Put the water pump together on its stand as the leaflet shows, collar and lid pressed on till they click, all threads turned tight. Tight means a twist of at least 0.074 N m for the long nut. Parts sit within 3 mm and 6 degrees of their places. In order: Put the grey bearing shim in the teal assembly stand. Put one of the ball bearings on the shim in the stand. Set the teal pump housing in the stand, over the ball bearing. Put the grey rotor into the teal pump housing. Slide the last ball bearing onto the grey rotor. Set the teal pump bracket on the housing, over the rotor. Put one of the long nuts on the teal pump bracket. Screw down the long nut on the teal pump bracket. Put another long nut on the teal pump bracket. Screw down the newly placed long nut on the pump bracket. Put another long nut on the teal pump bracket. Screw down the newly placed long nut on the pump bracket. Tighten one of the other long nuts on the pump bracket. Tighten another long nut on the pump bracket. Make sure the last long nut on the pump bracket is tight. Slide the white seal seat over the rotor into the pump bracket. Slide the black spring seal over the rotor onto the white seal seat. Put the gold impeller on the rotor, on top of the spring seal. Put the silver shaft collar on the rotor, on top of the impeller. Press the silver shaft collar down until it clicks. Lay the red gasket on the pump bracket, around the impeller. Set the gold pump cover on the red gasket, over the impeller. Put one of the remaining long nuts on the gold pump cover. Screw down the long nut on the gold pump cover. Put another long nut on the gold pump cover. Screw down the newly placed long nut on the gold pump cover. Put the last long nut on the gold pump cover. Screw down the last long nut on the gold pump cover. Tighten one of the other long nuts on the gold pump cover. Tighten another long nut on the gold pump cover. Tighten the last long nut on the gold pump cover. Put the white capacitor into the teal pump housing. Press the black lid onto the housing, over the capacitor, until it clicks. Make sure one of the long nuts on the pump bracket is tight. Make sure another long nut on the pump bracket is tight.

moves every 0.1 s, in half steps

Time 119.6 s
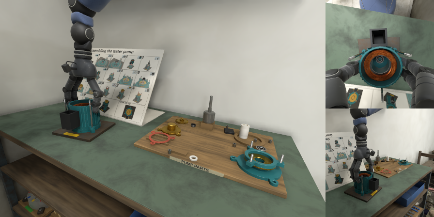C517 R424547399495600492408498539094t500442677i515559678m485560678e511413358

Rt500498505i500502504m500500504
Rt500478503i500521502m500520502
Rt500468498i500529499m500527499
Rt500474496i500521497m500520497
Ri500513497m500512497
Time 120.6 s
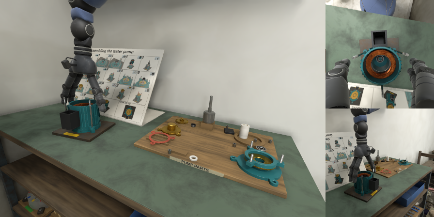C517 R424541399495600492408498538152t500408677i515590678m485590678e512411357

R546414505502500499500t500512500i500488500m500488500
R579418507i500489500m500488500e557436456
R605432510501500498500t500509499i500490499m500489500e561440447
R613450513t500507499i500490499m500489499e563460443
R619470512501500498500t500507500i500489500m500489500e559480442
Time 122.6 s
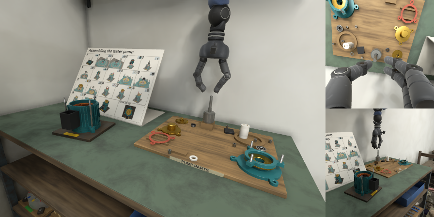C517 R550526412498600499407499538027t500471677i515521678m485521678e553395312

R532510503t500503499i500497499m500497499e495510511
Rt500510496i500491497m500491497e495506509
R494496498t500503499i500499500m500499500
Rt500511497i500494498m500494498
Rt500517494i500489496m500489496
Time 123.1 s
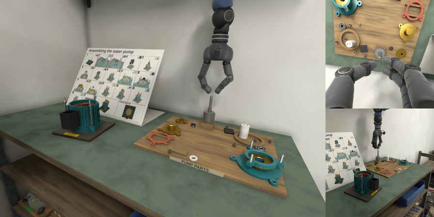C517 R553527413499600500407500538008t500483674i515514676m485514676e553395313

Rt500497501i500502501m500502501
Rt500493504i500508503m500507503
Rm500509503
R496496499
hold
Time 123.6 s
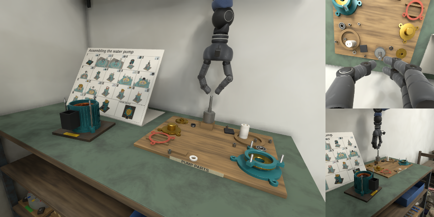C517 R553527413500600500407500538016t500480676i515519678m485519678e553395313

hold
R497514495
R496532493
R495542494
R496542499
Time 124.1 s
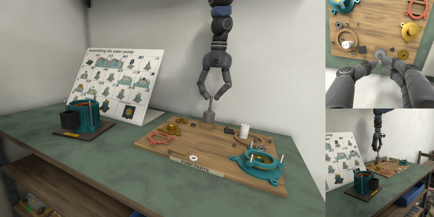C517 R553533412500600500407500538017t500480677i515519678m485519678e552399314

R497542497
R499534498
R497518497e495516511
R497504497e497502510
Re498504508
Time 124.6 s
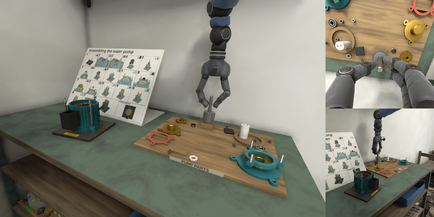C517 R553541412500600500407500538017t500480677i515519678m485519678e551403316

hold
hold
R498496499
R500496500t500504500i500496500m500496500
Rt500505500i500495500m500495500
Rt500505500i500495500
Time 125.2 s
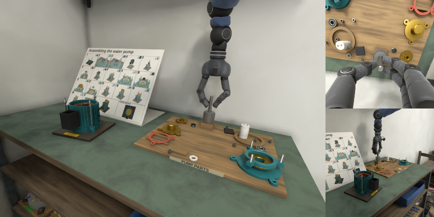C517 R553541412500600500407500538011t500483677i515516678m485516678e551403316

Rt500505500i500495500m500495500
Rt500505500i500495500m500495500
Rt500501500i500499500m500495500
Rt500499500m500495500
Rt500505498i500495498m500498499
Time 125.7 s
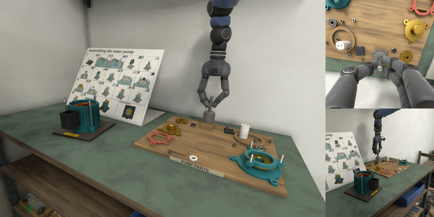C517 R553541412500600500407500538003t500486677i515514679m485509678e551403316

Rt500512495i500489496m500494497
Rt500518492i500485494m500490495
R496494499t500517492i500483493m500490495
R497492497t500516492i500482492
R495488496
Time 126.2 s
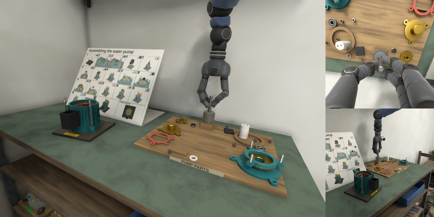C517 R553541412500600500407500538000t500490676i515514679m485502674e551403316

R495482496
R497476497
R499478498
R499482498
hold
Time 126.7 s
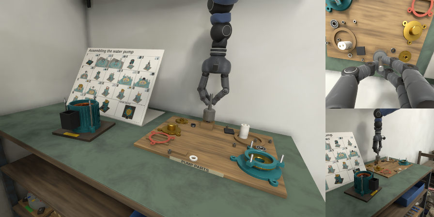C517 R553538412500600500407500538000t500490676i515514679m485502674e552401314

hold
R494462498
R484432497
R445422494e502468494
R405432491e494472507
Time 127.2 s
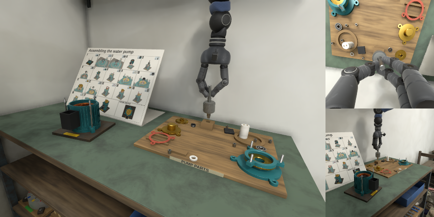C517 R548528412500600500407499538000t500490675i515514679m485502674e553396312

R382446490i500480492e490478514
R374460490e485486523
R369464491e484488525
R370466489e481490530
R370468487e477492535
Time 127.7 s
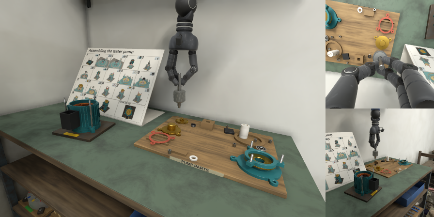C517 R515518409500600500407500538000t500490675i515514679m485502674e551390315

R370468487e474492538
R369468486498498501500e468488545
R370470489e465490548
R369470491e462494551
R370472489t500514494i500480491e457494554
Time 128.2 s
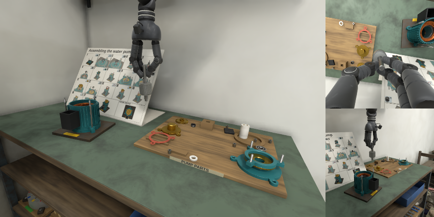C517 R480512406500600500407500537000t500490675i515514680m485502674e542387327

R369474486e452494557
R369474486e450494556
R370474489t500515493i500479490e440492562
R370476489498498501500e427464564
R372482487e424460561
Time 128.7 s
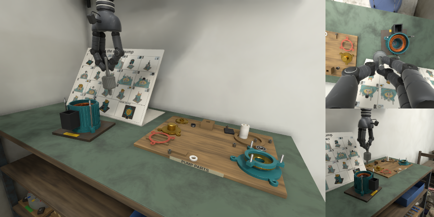C517 R445507404500600499407501537000t500490676i515514680m485502674e525382344

R381486488e432486555
R407494489499500502500e448502541
R440502493e465506527
R472502496
hold
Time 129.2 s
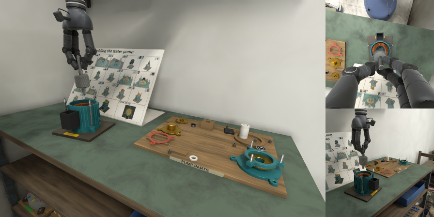C517 R424507402500600499407500537000t500490676i515514679m485502674e511380355

hold
hold
hold
R495520496496500507500
R495548496493500510500
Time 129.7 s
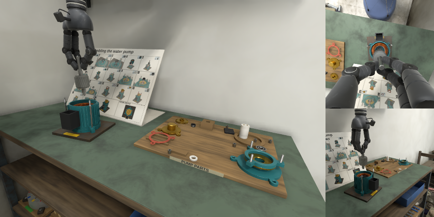C517 R424509402498600498407499536000t500490676i515514680m485502674e513382355

R499568498494500507500
R498570499e495550511
R497562497e495542509
R495548496e498536506
R497524497t500514494i500478490e504520501
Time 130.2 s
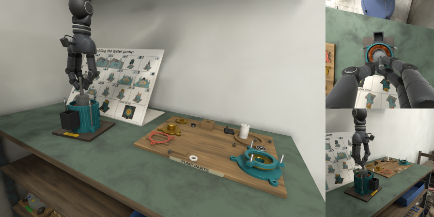C517 R424527402495600495407497536000t500490676i515514680m485502674e512395357

R499504498e502508499
Re505500497
hold
hold
R498502499499500502500
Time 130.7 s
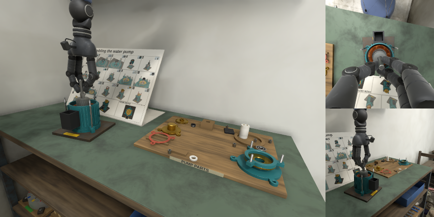C517 R424529401495600495407497536000t500490676i515514680m485502674e512396357

R500508500
R501510498498500501500
R499506498
R498500499
hold
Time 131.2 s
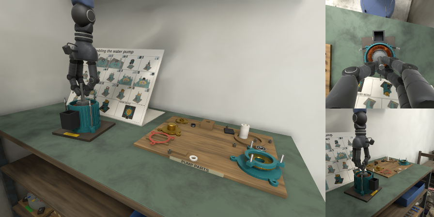C517 R424532402494600494407496536000t500490676i515514680m485502674e512398357

hold
hold
hold
R496508499i500478489
R496522499
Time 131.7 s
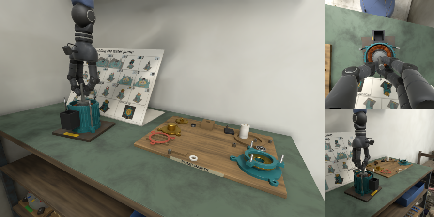C517 R424533402494600494407496536000t500490676i515514679m485502674e512399357

R499522498
R499512498
R497508497e498506501
R497506497e498506501
R496502499e498504501
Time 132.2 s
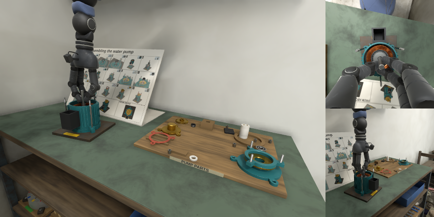C517 R424539402494600494407496536000t500490676i515514679m485502674e511402358

hold
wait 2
R499500498t500507497i500488495m500497499
Rt500499500i500499500m500499500
Rt500498500i500501500m500502500
Rt500497500i500503500m500503500
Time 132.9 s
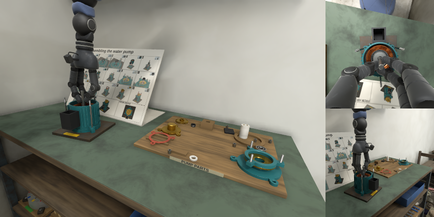C517 R424539402494600494407496536000t500488677i515515680m485503675e511402358

Rt500497500i500503500m500504500
Rt500492500i500507499m500510501
Rt500491500i500505499m500513502
Rt500494500i500503499m500512503
Ri500500499
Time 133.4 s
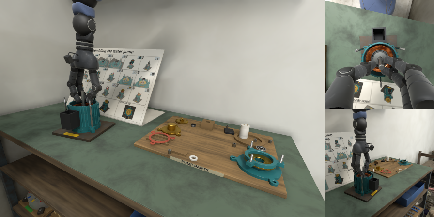C517 R424539402494600494407496536017t500479677i515521679m485516677e511402358

Rm500504501
R496484499
R496462499
R499458498m500501500
R499476498
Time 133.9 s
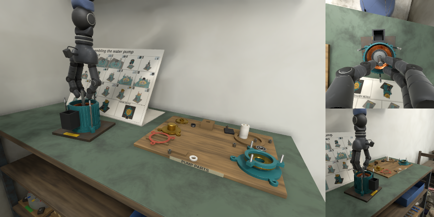C517 R424534402493600494407496536019t500478677i515521678m485520678e512399357

hold
hold
hold
hold
Rt500496501i500503501m500504501
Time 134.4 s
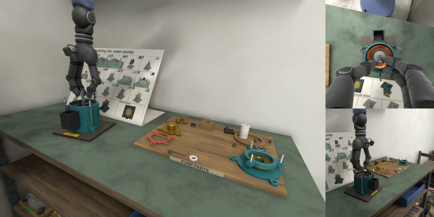C517 R424533402494600494407496536020t500478677i515521678m485520678e512399357

Rt500479506i500520505m500520505
Rt500455506i500539505m500539505
Rt500444500i500557500m500557500
Rt500455495i500550495m500550495
Rt500475494
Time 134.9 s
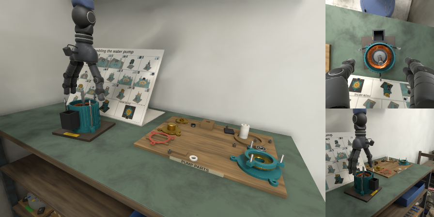C517 R424533402494600494407496536145t500416679i515583680m485583680e512399357

Rt500486495
Rt500493498
hold
Rt500501500
R507480496502494499500t500510500i500492500m500491500
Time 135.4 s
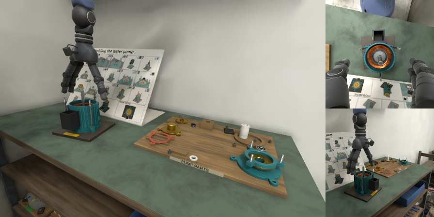C517 R425533402494600494407496536152t500408677i515589678m485589678e512399357

R528450491502484499500t500513500i500488500m500488500
R561432485500470500500t500511500i500489500m500489500e542444462
R593436475500452500500t500509500i500490500m500489500e555438448
R615456471501440498500t500507500i500489500m500489500e564448438
R624484470501436498500t500506500i500490500m500489500e565466434
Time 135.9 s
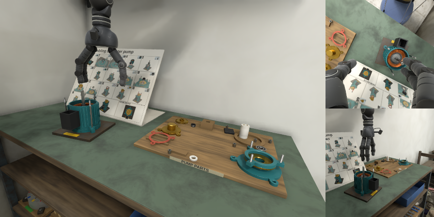C517 R447519396497600494400496496121t500426677i515570679m485569678e525385345

R627504471501434498500t500506500i500490500m500489500e564482433
R627516471501432498500t500507500i500489500m500489500e559490436
R627520471501432498500t500507500i500489500m500489500e554494437
R624522470501434498500t500508500i500489500m500488500e555498433
R624524468502434499500t500509500i500489500m500488499e551500432
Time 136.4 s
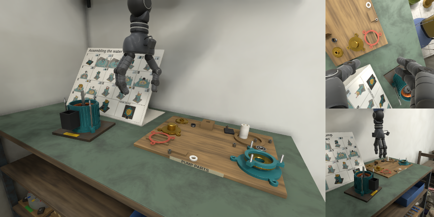C517 R483525389500600495422497438093t500437677i515554679m485552678e541382326

R626522469502434499500t500509499i500489496m500488493e550500429
R626524469502434499500t500509499i500488490m500488487e545504432
R626524470502434499500t500509499i500488484m500488484e543506431
R626524470502434501500t500510497i500489486m500489489e538506434
R626524469502434501500t500512490i500490492m500497495
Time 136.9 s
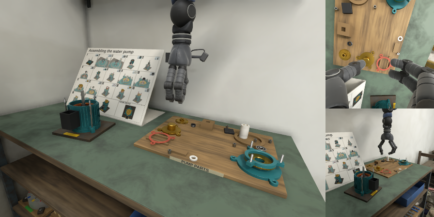C517 R518533381501600497473498404058t500452674i515533661m485532661e554381307

R626524470502434501500t500512486i500497497m500498499
R626526470502434501500t500512486i500496499m500497499e526510447
R626528470502434501500t500510492
R626528470502434499500t500504501i500498500m500499500e522522452
R624532470502434499500t500499504i500495499m500496499e525540451
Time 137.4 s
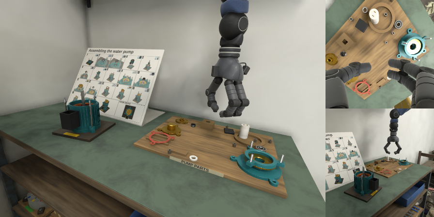C517 R553541373501600499535499406039t500467661i515529660m485529660e562384291

R621536471500436500500t500498499i500499500m500499500e520544462
R617548470500438500500t500501496i500501500e512546481
R609562472500442500500t500502497e505548497
R589566481502452501500t500503499i500501500e502554509
R562564487501466498500e502570509
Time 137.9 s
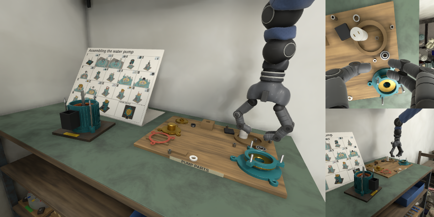C517 R582557366499600499577500436037t500469659i515528660m485528660e565396286

R534546489501480498500t500502500e503558503
R512518493e501530502
R499500498
hold
hold
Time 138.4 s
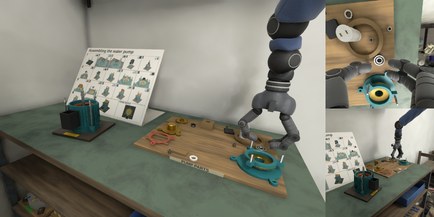C517 R585562365500600500580500440036t500470659i515528660m485528660e565402285

hold
R500510506e496526513
R503522511e495542517
R502524507e496544513
R502516501e496530507
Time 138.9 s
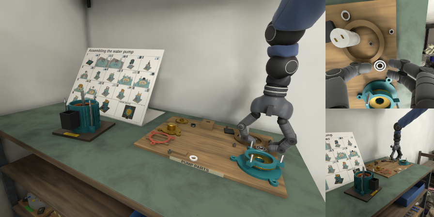C517 R586567367500600499580500440036t500470659i515528660m485528660e565408286

R502508494e499524502
R504498493e501518498
R507500492e500522494
R509500490e501522498
R507502492e499520498
